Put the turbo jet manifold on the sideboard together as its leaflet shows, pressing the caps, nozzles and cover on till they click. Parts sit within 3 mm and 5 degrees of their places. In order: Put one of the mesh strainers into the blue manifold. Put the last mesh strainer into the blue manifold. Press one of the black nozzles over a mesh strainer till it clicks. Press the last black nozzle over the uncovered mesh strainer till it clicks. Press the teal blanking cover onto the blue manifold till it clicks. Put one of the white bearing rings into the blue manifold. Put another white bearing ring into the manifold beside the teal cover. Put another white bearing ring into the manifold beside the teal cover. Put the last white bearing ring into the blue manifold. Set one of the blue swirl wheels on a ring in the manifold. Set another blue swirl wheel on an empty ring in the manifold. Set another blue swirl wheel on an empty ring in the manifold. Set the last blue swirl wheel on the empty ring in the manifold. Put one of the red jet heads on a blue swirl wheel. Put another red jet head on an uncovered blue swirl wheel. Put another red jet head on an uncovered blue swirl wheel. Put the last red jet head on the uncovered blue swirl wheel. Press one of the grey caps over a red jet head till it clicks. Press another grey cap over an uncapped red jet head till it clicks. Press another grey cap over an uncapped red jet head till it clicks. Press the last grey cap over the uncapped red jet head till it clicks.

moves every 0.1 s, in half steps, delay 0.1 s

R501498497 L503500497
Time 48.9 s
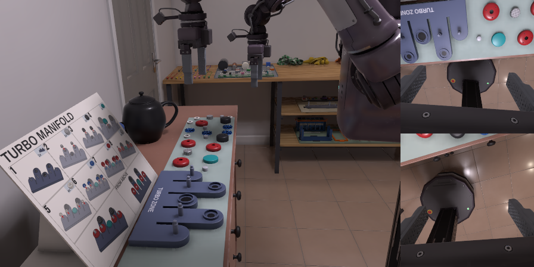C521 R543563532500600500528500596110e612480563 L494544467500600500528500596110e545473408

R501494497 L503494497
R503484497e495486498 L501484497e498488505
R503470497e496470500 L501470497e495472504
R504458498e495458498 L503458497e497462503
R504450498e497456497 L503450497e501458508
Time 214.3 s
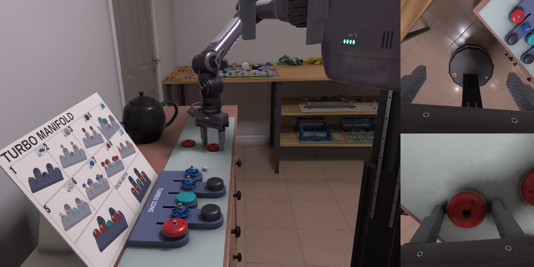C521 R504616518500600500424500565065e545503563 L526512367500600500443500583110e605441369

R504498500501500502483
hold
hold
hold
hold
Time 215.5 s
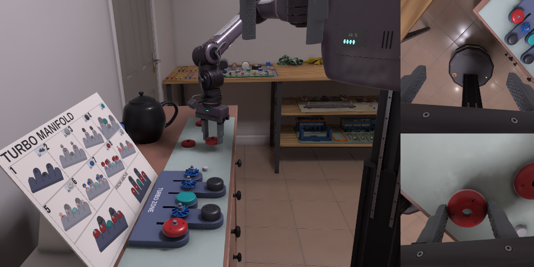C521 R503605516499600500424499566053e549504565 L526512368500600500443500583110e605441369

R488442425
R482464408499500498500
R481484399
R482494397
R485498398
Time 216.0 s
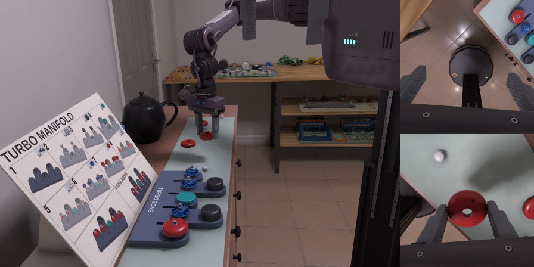C521 R498597491500600500424500566053e528504554 L526512367501600500443500583110e604441369

R486498400
R485496398
R483496399
R483498399e433492404
R482498397
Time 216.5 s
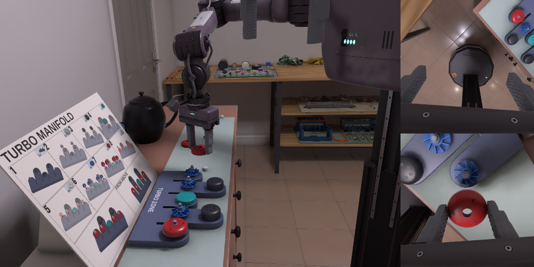C521 R493597463501600500425500566053e507503530 L526512367500600500443500582110e605441369

R480498398
R483498399
R484498400
R483498399
R483502399e486492391
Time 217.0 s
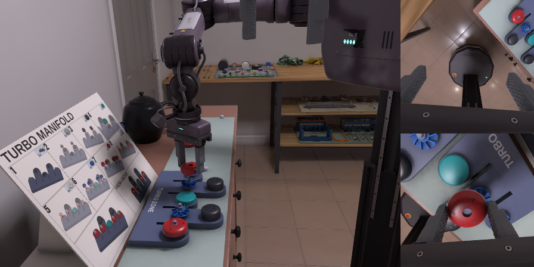C521 R488597438500600500425500566053e498503509 L526512367500600500443500582110e605441369

R485508402e497488390
R486518415e502500402
R489528433
R494530461
R500526485
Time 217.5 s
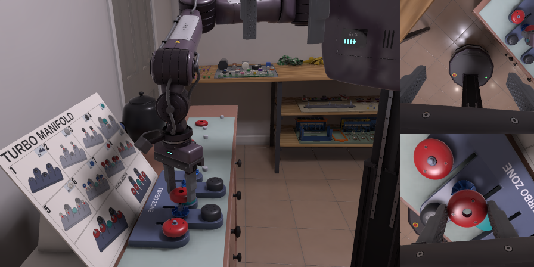C521 R483603414500600500424500566053e498504480 L526512367500600500443500582110e605441369

R501514497
hold
hold
hold
R502500499
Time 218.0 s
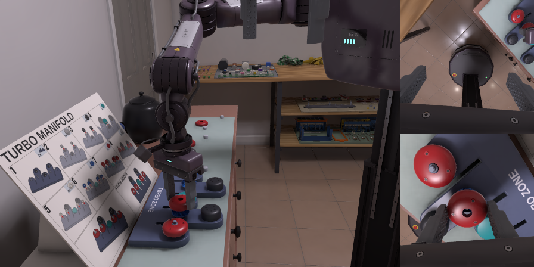C521 R483605413500600500424500566053e498505480 L526512367500600500443500583110e605441369

R499504498
R499506498
R502508499
R504508500
R503508501
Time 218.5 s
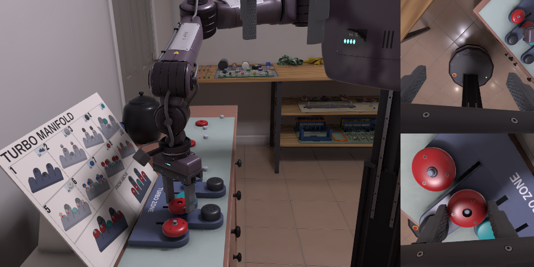C521 R482607413500600500425500566053e498506479 L526512367500600500443500583110e605441369

R503508501
R503510501500500500510
R503506501500500500509
R503502501
hold
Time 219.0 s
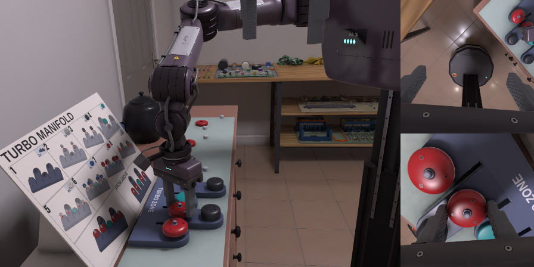C521 R482609413500600500425500566063e498508478 L526512367500600500443500583110e605441369

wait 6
R503498503
hold
hold
hold
R503466503
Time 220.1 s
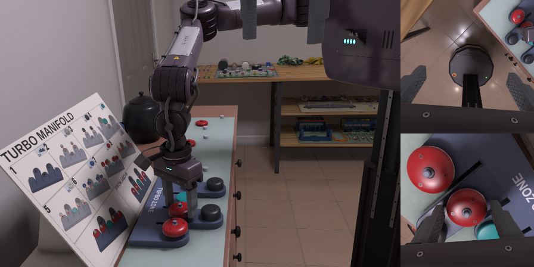C521 R482609413500600500425500566062e498508479 L526512367500600500443500583110e605441369

R503438512
R502436547
R503452584500498500500
R501472604e499476594
R499488611500498500500
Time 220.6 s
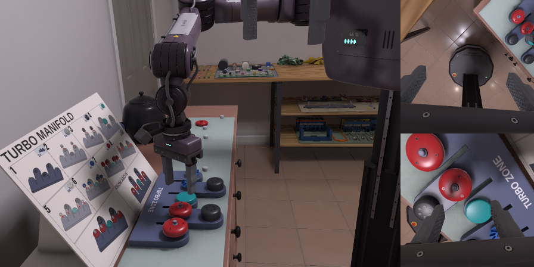C521 R483597423500600500424500565062e497502491 L526512367500600500443500582110e605441369

R501496610502498499500
R500498608502498499503
R500498607
R502498608500498500504
R503498610500496500500
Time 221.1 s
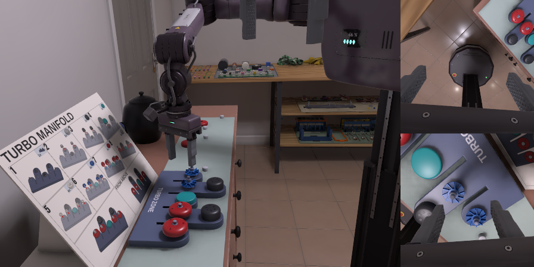C521 R482596453500600500423500564062e502500519 L526512367500600500444500583110e605441369

R503498610
R502498608
R502498608503498501500
R500498608
R500498607500498500500
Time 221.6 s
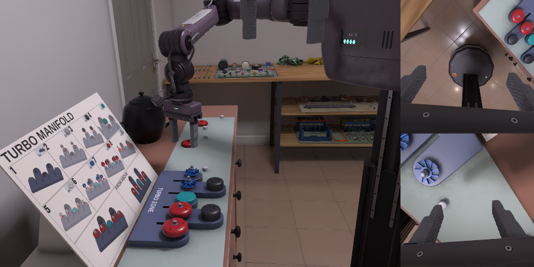C521 R482596484500600500421500562066e517502544 L526512368500600500444500583110e605441369

R502498608500496500500
R502500608
R500506608e561514535
R501512604500498500500e554516529
R501528589e536510517
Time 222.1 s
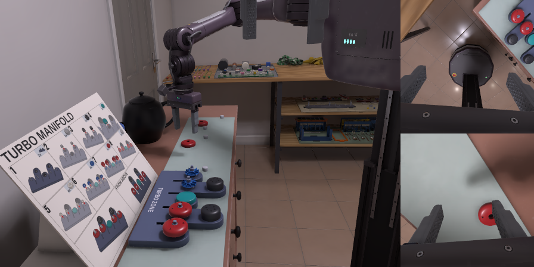C521 R481597517500600499420500560066e539506560 L526512367500600500444500583110e605441369

R502544571503498501500e517500508
R502544540503498501500
R504536514
R502518499
R504504498
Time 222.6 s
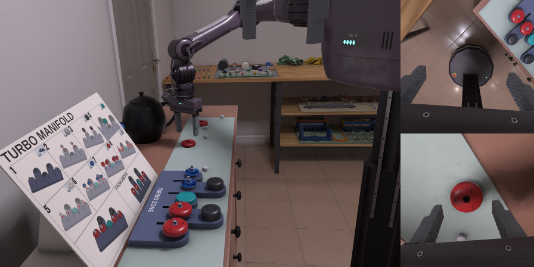C521 R481608530500600500419500559066e540506561 L526512367500600500443500582110e605441369

hold
hold
hold
R502520499
R502540499
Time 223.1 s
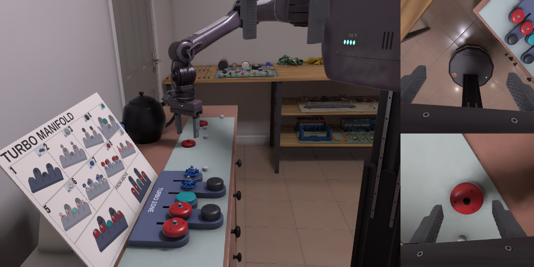C521 R481608530500600500419500559066e539506561 L526512367500600500443500583110e605441369

R502538499
R504526498
R504512498
hold
hold
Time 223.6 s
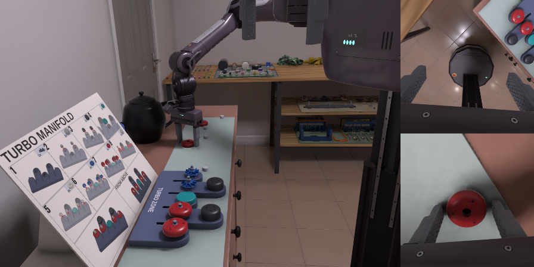C521 R481616530500600500419500559066e536505559 L526512367500600500443500583110e605441369

R504498500500500500482
hold
R502498499
hold
R502498499
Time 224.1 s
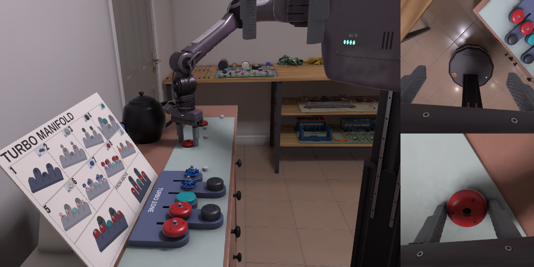C521 R482616530500600500419500559053e536505559 L526512367500600500443500583110e605441369

hold
R504498498500500500494
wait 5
R504498498
hold
hold
R504468498
R504438494
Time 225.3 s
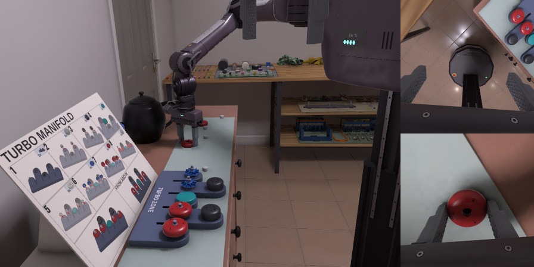C521 R481614529500600500419500559053e537505560 L526512367500600500443500582110e605441369

R504424474500502500500
R507424449
R507440425500502500500
R508464405500502500500
R506484397500504500500
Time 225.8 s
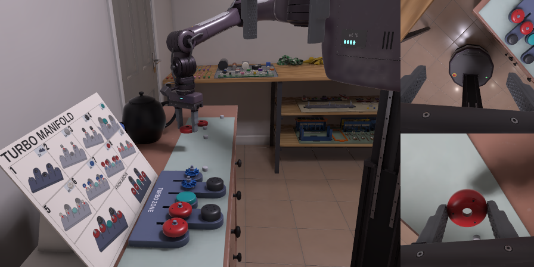C521 R483597513500600500420500560053e536505559 L526512367500600500443500582110e605441369

R508494397
R511498398500502500500
R511498398500502500500e431488445
R511498398e430486436
R510498396498504501500e433486429 Le494502501
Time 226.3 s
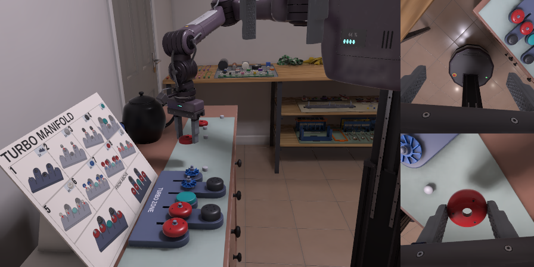C521 R484597488500600501422499562053e521503549 L526512367500600500443500582110e605441369

R507498395e438488420
R506498397500502500500
R509502398500502500500
R510508400499504498500
R509518414
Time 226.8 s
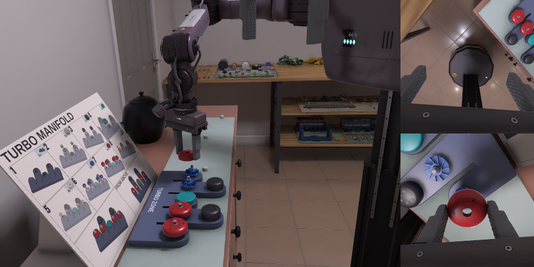C521 R485598459500600501423500564053e505500527 L526512367500600500444500583110e605441369

R508528431498502501500
R507530460
R504526483
R503514497
hold
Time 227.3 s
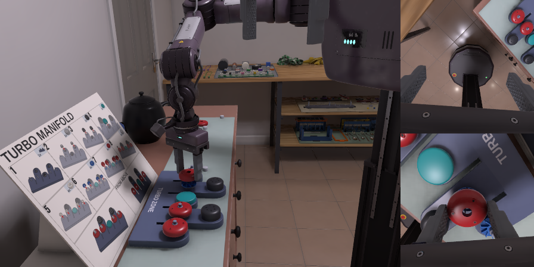C521 R486605446500600500424500565053e499504512 L526512367500600500444500583110e605441369

hold
hold
R501500497
R501502497
R502506499
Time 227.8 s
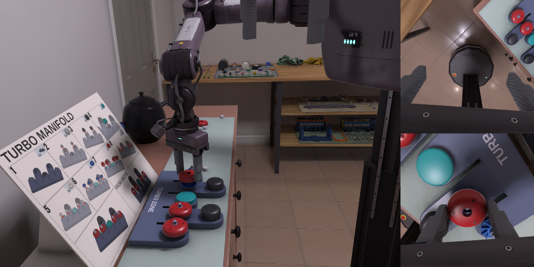C521 R486606446500600500424500565053e499504511 L526512367500600500443500582110e605441369

R502508499e496500486
R502508499e497498488
R502506499
R504510500
R504510500500500500510
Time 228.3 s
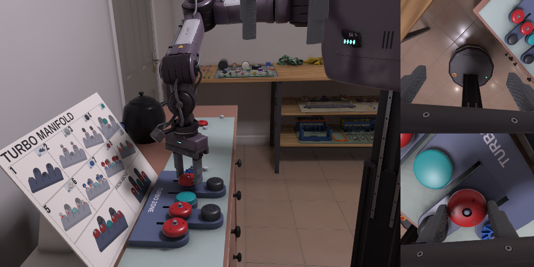C521 R486608446500600500424500565053e499505510 L526512367500600500444500583110e605441369

R503506501500500500509
hold
hold
hold
hold
hold
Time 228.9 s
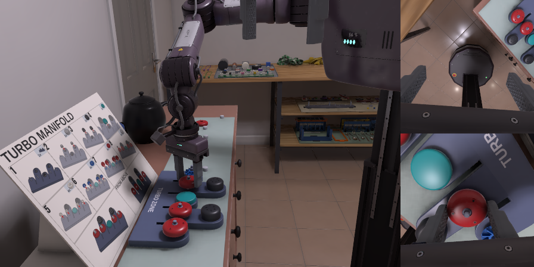C521 R486609446500600500424500565054e499505510 L526512367500600500443500583110e605441369

hold
hold
hold
R503468501
R504438509
R505436543
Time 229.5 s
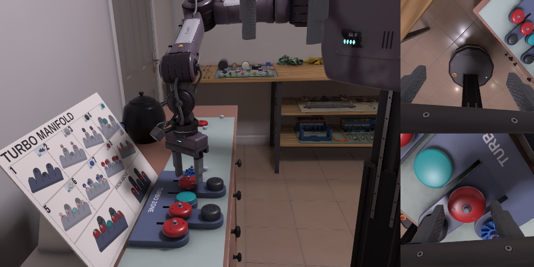C521 R486603447500600500424500565062e499503513 L526512367500600500443500583110e605441369

R508452579
R508472601
R509486607
R509496607
R509498607503500501503
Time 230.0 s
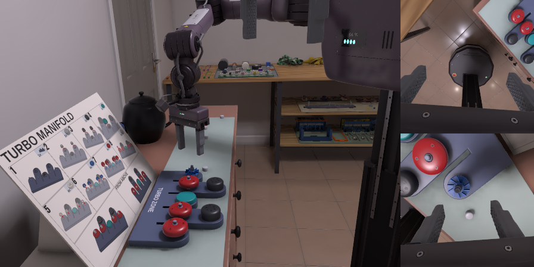C521 R487596470500600499424501565062e508501533 L526512368500600500444500583110e605441369

R508498605
R510498605500500500500
R509500607
R509500609500500500504
R509498607e577516543
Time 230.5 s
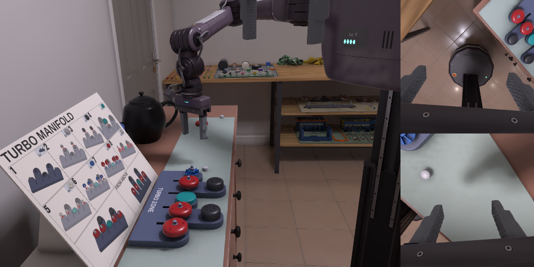C521 R489596503500600500424500565066e533504557 L526512367500600500443500582110e605441369

R508498605e569510536
R507498603e560486529
R509498607e552472521
R507498608e548476516 Le493500499
R506498606
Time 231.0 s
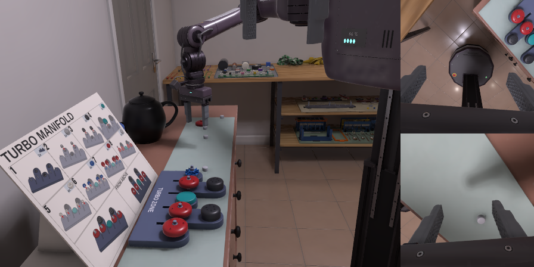C521 R491596533500600499424501565066e552501565 L526512367500600500443500583110e604441369

R508498605
R509498607
R509498607e519476503
R508500605
R508504605
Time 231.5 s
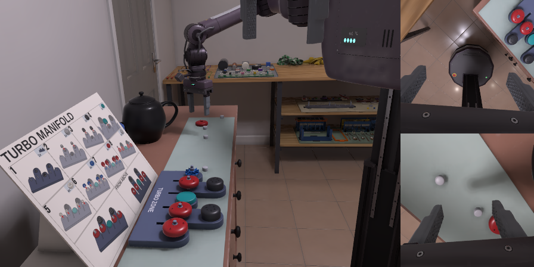C521 R492596563500600499424501565066e560496567 L526512367500600500443500583110e604441369

R508512601
R507530588
R506544569
R504544540
R503534512
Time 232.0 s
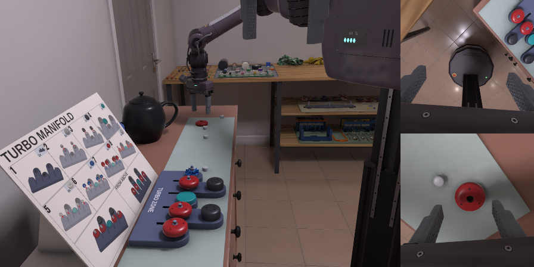C521 R493605584500600499424501565066e555497566 L526512368500600500443500583110e604441368

R504518498
hold
hold
hold
R502520499e488512498
